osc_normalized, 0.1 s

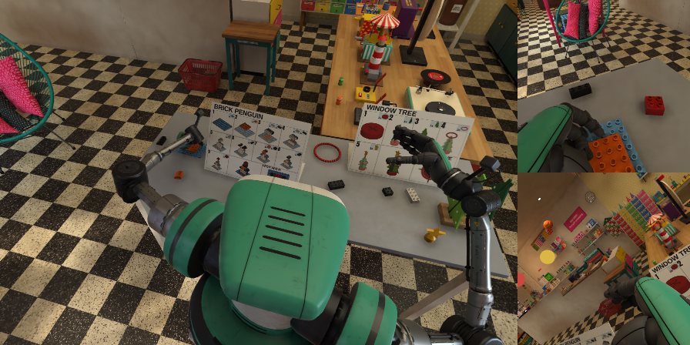R 492 -117 441, -10 99 -11, 99 11 9, 96, tips 15 -12 123, 21 106 124, 4 106 125, -13 107 122, -28 104 102. L 504 674 43, 50 7 -87, 24 -97 6, 47, tips 16 -4 124, 15 -90 126, 6 -43 74, -10 -41 64, -21 -38 59. Base. Camera -141 -93 929, 56 35 -75, 54 -84 1

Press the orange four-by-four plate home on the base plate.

[0.000, 0.000, 0.000, 0.000, 0.000, 0.000, -1.00, 0.000, 0.000, 0.000, 0.000, 0.000, 0.000, 0.000, 0.000, 0.000, 0.000, 0.000, 0.000, 0.000, 0.000, 0.000, 0.008, -0.050, -0.007, -0.043, -0.016, 0.000, 0.00, 0.000, 0.000, 0.000, 0.000, 0.000, 0.000, 0.000, 0.000, 0.000, 0.000, 0.000, 0.000, 0.000, 0.000, 0.000, 0.000, 0.000, 0.000]
